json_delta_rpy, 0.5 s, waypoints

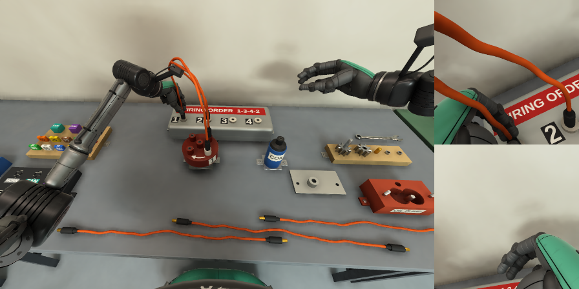R 532 -207 265, 19 90 -40, 98 -18 6, 23, tips 15 28 124, 24 66 125, 6 66 125, -10 40 66, -21 39 59. L 604 143 118, 2 -28 -96, -100 0 -2, 4, tips 16 -37 124, 23 -54 125, 6 -57 125, -10 -41 61, -22 -40 55. Base. Camera 109 2 498, 66 2 -75, 3 -100 0

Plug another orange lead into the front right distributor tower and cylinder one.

{"right": {"position": {"x": 0.7, "y": 0.0, "z": -0.6}, "rotation": {"roll": 0.0, "pitch": 0.1, "yaw": 0.0}, "thumb": {"thumb_x": 0.2, "thumb_y": -0.7, "thumb_z": 0.1}, "index": {"index_x": 0.2, "index_y": 0.3, "index_z": -0.4}, "middle": {"middle_x": 0.0, "middle_y": -0.1, "middle_z": 0.0}, "ring": {"ring_x": -0.1, "ring_y": 0.0, "ring_z": 0.1}, "little": {"little_x": 0.6, "little_y": 0.1, "little_z": -0.5}}, "left": {"position": {"x": 2.8, "y": 2.0, "z": -4.5}, "rotation": {"roll": -0.8, "pitch": -0.6, "yaw": 0.0}, "grip": 0.16, "thumb": {"thumb_x": -0.9, "thumb_y": 6.8, "thumb_z": 0.8}, "index": {"index_x": 1.3, "index_y": -9.3, "index_z": 0.7}, "middle": {"middle_x": 0.3, "middle_y": -6.6, "middle_z": 0.2}, "ring": {"ring_x": 0.0, "ring_y": 0.1, "ring_z": 2.7}, "little": {"little_x": 0.9, "little_y": 1.5, "little_z": 2.2}}, "base": {"forward": 0.0, "left": 0.1, "turn_left": 0.0}}
